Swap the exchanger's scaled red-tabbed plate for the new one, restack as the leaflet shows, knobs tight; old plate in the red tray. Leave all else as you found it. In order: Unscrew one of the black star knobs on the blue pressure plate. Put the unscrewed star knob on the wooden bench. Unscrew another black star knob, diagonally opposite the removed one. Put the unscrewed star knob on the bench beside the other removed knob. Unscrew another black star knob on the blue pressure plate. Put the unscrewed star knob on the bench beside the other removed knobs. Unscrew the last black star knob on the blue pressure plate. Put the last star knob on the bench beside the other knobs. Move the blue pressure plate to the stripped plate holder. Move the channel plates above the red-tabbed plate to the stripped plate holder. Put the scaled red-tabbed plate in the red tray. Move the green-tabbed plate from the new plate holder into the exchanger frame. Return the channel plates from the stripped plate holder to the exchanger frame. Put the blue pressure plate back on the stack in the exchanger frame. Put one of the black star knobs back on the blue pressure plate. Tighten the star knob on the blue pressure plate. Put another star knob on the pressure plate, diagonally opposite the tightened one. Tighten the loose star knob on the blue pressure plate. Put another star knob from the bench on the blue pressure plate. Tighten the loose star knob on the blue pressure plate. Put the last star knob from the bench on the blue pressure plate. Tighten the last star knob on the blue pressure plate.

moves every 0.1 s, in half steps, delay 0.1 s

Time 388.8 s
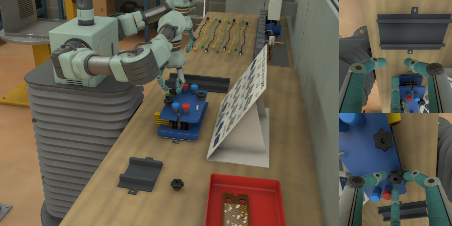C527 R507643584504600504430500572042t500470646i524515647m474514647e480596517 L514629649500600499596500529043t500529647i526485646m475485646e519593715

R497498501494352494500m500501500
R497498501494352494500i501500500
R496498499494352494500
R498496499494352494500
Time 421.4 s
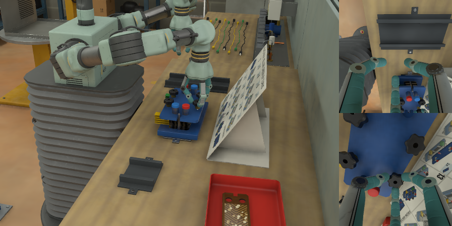C527 R528645558500600500595500470030t500477646i520511646m480511646e472584514 L514629649500600499596500529043t500529647i526485646m475485646e519593715

Rt500510496i488493495m511493495
Rt500511495i486492494m512492494
R497500501500514500500t500520490i476486486m523486486
R497500501500536500500t500530483i465480474m534480475
R497500501500570500500t500531481i463479471m535479472
R497498501500604500500t500529483i466481474m533480475
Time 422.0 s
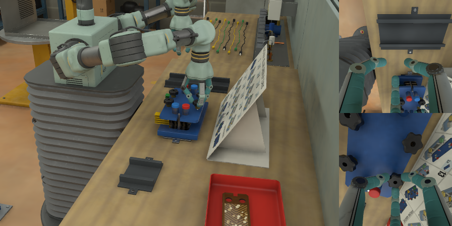C527 R528645558500600500589500455028t500478645i519511646m481511645e472584514 L514629649500600499596500529043t500529647i526485646m475485646e519593715

R499498502500628500500t500523488i472484481m526484482
R499498502500642500500t500524487i470483479m529482480
R499500502500648500500t500523488i471483481m527483482
R499500502500648500500t500526486i468482478m531481478
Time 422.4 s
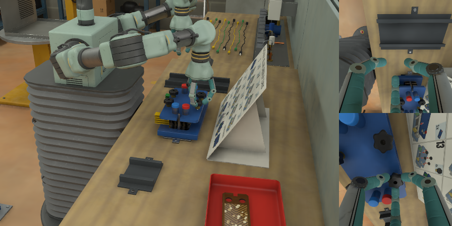C527 R528645558500600500535500406028t500478645i519511646m481511645e473586514 L514629649500600500596500529043t500529647i526485646m475485646e519593715

R499498502500650500500t500529483i465480473m534479474
R499500502500648500500t500530482i464479471m535479472
R499498502500650500500
R499498502498648499500
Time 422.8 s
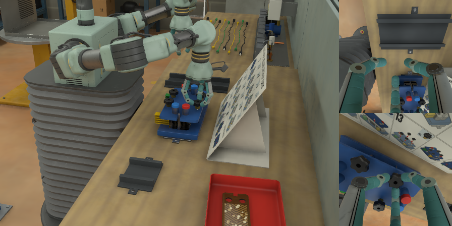C527 R528645558499600500454500411028t500478645i519511646m481511645e474588513 L514629649500600500596500529043t500529647i526485646m475485646e519593715

R499498502498650499500m535478472e509528497
R499498502498648499500
R499498502500650500500
R499498502500648500500
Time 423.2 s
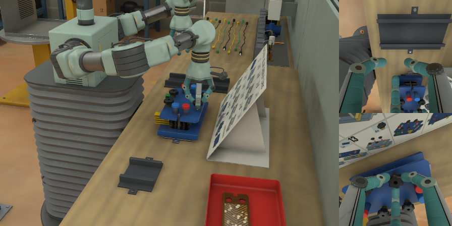C527 R528645558499600500403499475027t500478645i519511646m481511645e475592513 L514629649500600500596500529043t500529647i526485646m475485646e519592715

R499500502500650500500
R499498502498648499500
R499498502498650499500
R499498502498648499500
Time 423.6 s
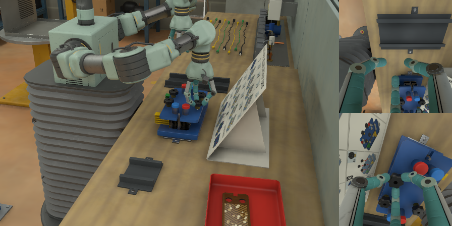C527 R528645558499600500417500555027t500478645i519511646m481511645e476596512 L514629649500600500596500529043t500529647i526485646m475485646e519592715

R499500502500650500500
R499500502501648498500
R499498502500650500500
R499498502498648499500
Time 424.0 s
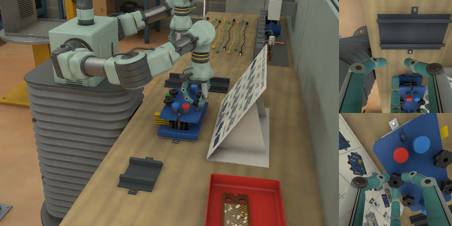C527 R528645558500600500485500599027t500478645i519511646m482511645e476600512 L514629649500600500596500529043t500529647i526485646m475485646e519592715

R499500502498650499500
R499500502498648499500e514538507
R499500502500648500500
R499500502500648500500
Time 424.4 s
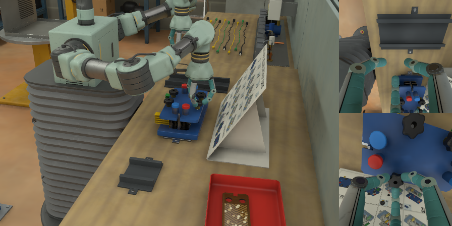C527 R528645558500600500564500577027t500478645i519510646m482511645e478605512 L514629649500600499596500529043t500529647i526485646m475485646e519593715

R499500502500624500500
R499500502500580500500
hold
hold
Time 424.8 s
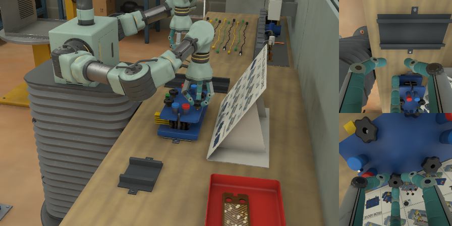C527 R528645558500600500595500532027t500478645i519511646m481511645e479609513 L514629649500600500596500529043t500529647i526485646m475485646e519593715

hold
Ri463480471m534478472
R499498502t500523488i470484480m527482481
R499494502t500508497i489494495m510493495
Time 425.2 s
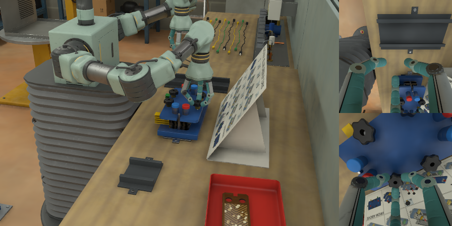C527 R528645558500600500595500531028t500478645i519511646m481511645e479609513 L514629649500600499596500529043t500529647i526485646m475485646e519593715

R499490502500496500500t500499500i501500500m500501500
R497484501500476500500t500498500i502501500m499501500
R497480501500450500500t500498500i502502500m498502500
R497482501500412500500t500498500i502501500m498502500
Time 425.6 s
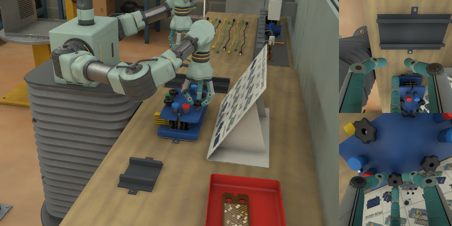C527 R528644558499600500593500537033t500475646i521512646m479512646e479608513 L515629649500600500596500529043t500529647i526485646m475485646e519593715

R497488501500382500500i502501500
R497496501499362502500i504502500m497502500
R497498501499354502500t500498500
R497498501499352502500t500498501m497501501
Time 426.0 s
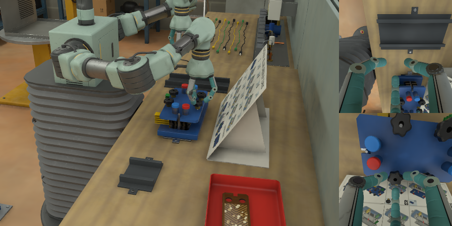C527 R528643558499600499543501590039t500473646i524514646m476514646e478601513 L514629649500600499596500529043t500529647i526485646m475485646e519592715

R499496502502352501500t500498501m498501501
R499496502502352501500t500498501
R499496502501352503500t500499500
R497498501501352503500
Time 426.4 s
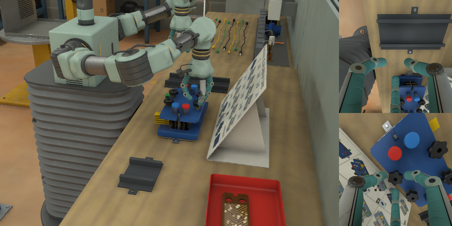C527 R528643558499600499462501592043t500470647i525514646m475515647e476596513 L514629649500600499596500529043t500529647i526485646m475485646e519593715

R497498501501352503500
R497498501502352504500
R497498501502352504500e500482507
R497496501502352504500
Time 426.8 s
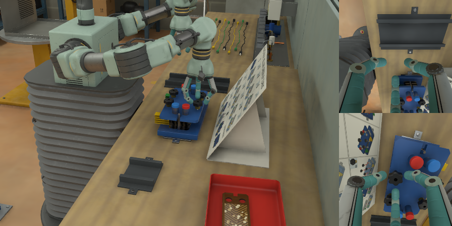C527 R528643558498600498406498534043t500470647i525514646m475515647e476591514 L514629649500600499596500529043t500529647i526485646m475485646e519593715

R499498502503352502500
R499496502503352502500
R497498501502352504500
R497496501502350504500
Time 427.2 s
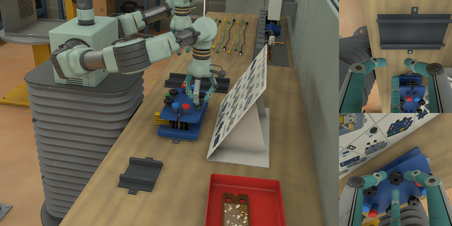C527 R528643558497600498412497453043t500470647i525514646m475515647e475588515 L514629649500600499596500529043t500529647i526485646m475485646e519593715

R497496501504350505500
R497498501504352505500
R497498501504352505500
R497498501504352505500
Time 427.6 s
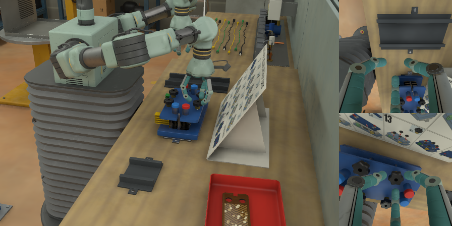C527 R528643558497600497476496403043t500470647i525514646m475515647e474585516 L514629649500600499596500529043t500529647i526485646m475485646e519593715

R497498501504352505500
R499500502504352505500
R499504502506352506500
R499510502506352506500
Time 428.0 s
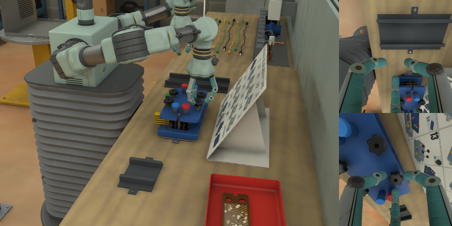C527 R528643558496600497556499417043t500470647i525514646m475515647e474582517 L514629649500600499596500529043t500529647i526485646m475485646e519593715

R498514499506360506500
R498512499505398503500
R498506499502442501500
R497500501
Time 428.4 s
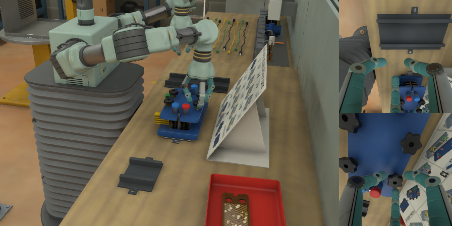C527 R528645558496600497594503467043t500470647i525514646m475515647e474582517 L514629649500600499596500529043t500529647i526485646m475485646e519593715

hold
hold
R497498501
Rt500505500i496498500m504498500
hold
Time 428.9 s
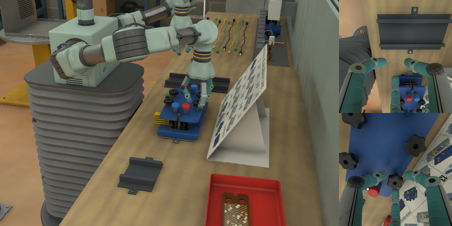C527 R528645558496600496595503469042t500471647i525514646m475514647e474582517 L514629649500600499596500529043t500529647i526485646m475485646e519593715

Rt500505500m504498500
Rt500505500i496498500m504497500
R497498501500502500500t500505500m504497500
Rt500499500i497498501m500500499
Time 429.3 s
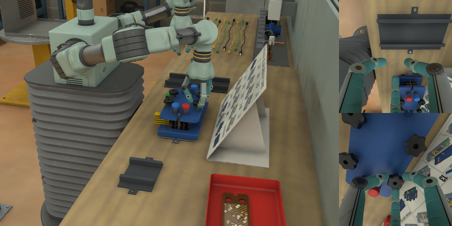C527 R528646558496600496595503469032t500476647i520512646m478513647e474582517 L514629649500600499596500529043t500529647i526485646m475485646e519593715

R497498501500514500500t500499499i496498500m500500499
R497498501498534499500t500514494i486492493m517490492
R497498501497568498500t500526488i473484482m530482482
R497498501496604495500t500526488i472484481m531482481
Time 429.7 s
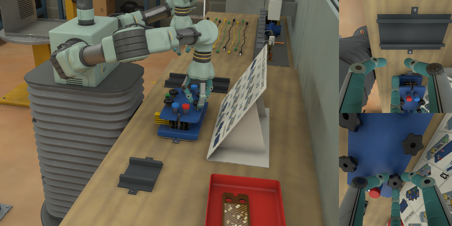C527 R528646558496600496589502454029t500478646i519510646m480513646e474582517 L515629649500600499596500529043t500529647i526485646m475485646e519593715

R497496501496630495500t500524488
R497496501494644494500i472485481m529481481e508522496
R497496501493648496500
R497496501493648496500t500525487i470484479m530479479
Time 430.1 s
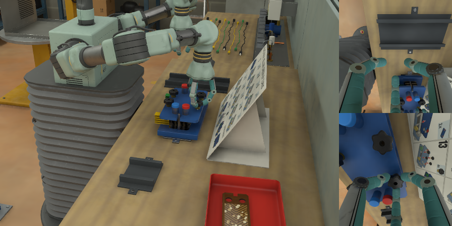C527 R528646558496600497534498406028t500479646i519510646m481513646e475585516 L514629649500600499596500529043t500529647i526485646m475485646e519592715

R496496502493648496500t500527485i467482475m533478475
R496496502494648494500t500524487i470484479m530479479
R496496502493648496500t500527485i467482475m533478475
R496496502493648496500t500529483i463480471m536476471
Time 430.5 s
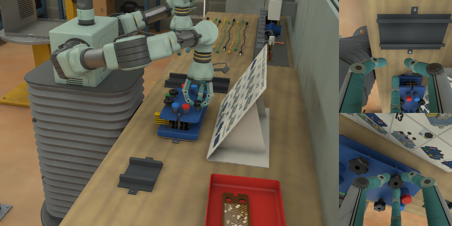C527 R528646558496600497453496412028t500479646i519511646m481513646e475588515 L515629649500600500596500529043t500529647i526485646m475485646e519592715

R496496502493650496500t500531481i462480468m537475468
R495496504492650494500
R495496504493650496500
R495496504493648496500t500530482m537475469
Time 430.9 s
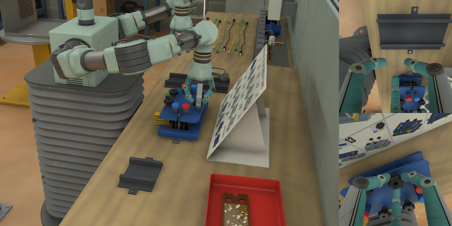C527 R528646558496600497403496477027t500480645i519510646m482513646e476591515 L514629648500600500596500529043t500529647i526485646m475485646e519592715

R495496504493648496500
R495496504492648497500e512526503
R497496505492648497500
R497496505495648497500
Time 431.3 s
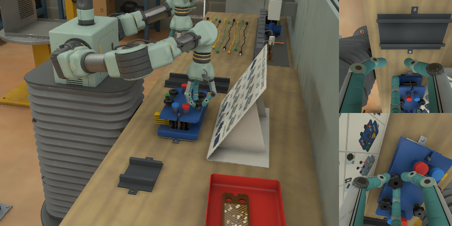C527 R528646558496600497417499556027t500479646i519510646m482513645e477594514 L514629648500600500596500529043t500529647i526485646m475485646e519593715

R497496505493648496500
R497496505493648496500i461481468m535475470
R497496505492648497500
R498496506495648497500
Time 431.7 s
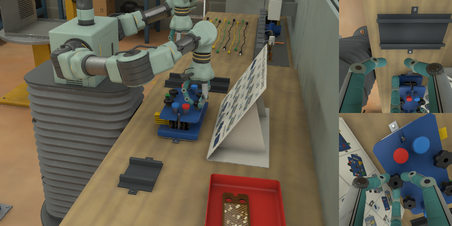C527 R527646558497600497486503599027t500479646i519510646m482513645e478599514 L514629649500600500596500529043t500529647i526485646m475485646e519592715

R499496504495648497500
R499496504493648496500e514538507
R499496504495624497500t501532481i461482469m536476471
R499496504497580498500
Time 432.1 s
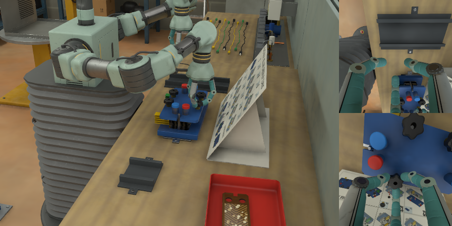C527 R527646558496600497563505578027t500479646i519510646m481512645e479604514 L514629649500600500596500529043t500529647i526485646m475485646e519593715

hold
hold
hold
hold
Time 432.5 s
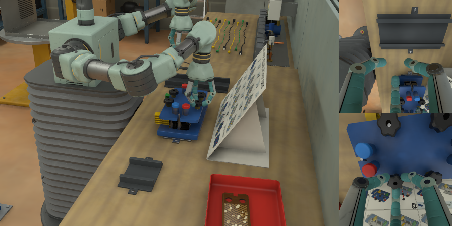C527 R527646558496600497575505566027t500479646i518510646m481512645e480605514 L514629649500600500596500529043t500529647i526485646m475485646e519593715

R499492502t500517492i478490488m521486489
R499486502499494502500t500501500i499500500m501500500
R499482502499476502500t500499500i501501500m499501500
R499478502502450501500t500498500i502501500m498501500
R499482502503412502500t500497499i502501499m498501499
